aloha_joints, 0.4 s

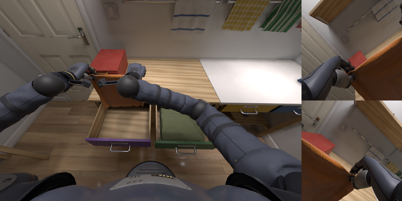R joints 60 0 -67 107 -8 -106 65, 544 79 389, 50 -2 -87, 87 -3 50, 1, tips 14 42 123, 17 58 125, 4 58 125, -12 52 119, -27 54 109. L joints 34 73 -33 129 29 -56 58, 549 304 387, 50 -2 -87, -87 3 -50, 0, tips 17 -44 122, 26 -57 125, 5 -57 125, -12 -49 119, -28 -53 109. Torso joints 682. Base. Head 0 52. Camera 125 1 731, 62 0 -79, 0 -100 0
[0.596, 1.280, -0.568, 2.258, 0.500, -0.980, 1.012, 0.00, 0.017, -0.044, 0.122, 0.026, -0.057, 0.125, 0.005, -0.057, 0.125, -0.012, -0.049, 0.119, -0.028, -0.053, 0.109, 1.039, -0.001, -1.165, 1.872, -0.139, -1.850, 1.139, 0.01, 0.014, 0.042, 0.123, 0.017, 0.058, 0.125, 0.004, 0.058, 0.125, -0.012, 0.052, 0.119, -0.027, 0.054, 0.109, 0.682, 0.000, 0.000, 0.000, 0.001, 0.908]

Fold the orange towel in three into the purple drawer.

[0.466, 1.281, -0.627, 2.233, 0.323, -0.886, 1.119, 0.00, 0.020, -0.073, 0.106, 0.020, -0.039, 0.117, 0.005, -0.048, 0.120, -0.012, -0.048, 0.119, -0.028, -0.053, 0.109, 0.946, 0.037, -1.244, 1.851, -0.193, -1.776, 1.223, 0.00, 0.019, 0.072, 0.106, 0.019, 0.040, 0.117, 0.005, 0.048, 0.121, -0.012, 0.052, 0.119, -0.028, 0.054, 0.109, 0.681, 0.000, 0.000, 0.000, 0.000, 0.908]
